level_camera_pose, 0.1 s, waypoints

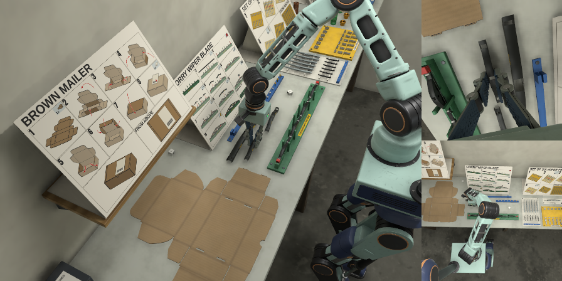R 89 1034 949, 0 100 0, -89 -1 46, 14. Base. Camera 1926, -5 73 68, 100 7 0
R522759487500600500411499546014 B500500500

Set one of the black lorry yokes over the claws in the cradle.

R525756487501600500411501545000 B500500501
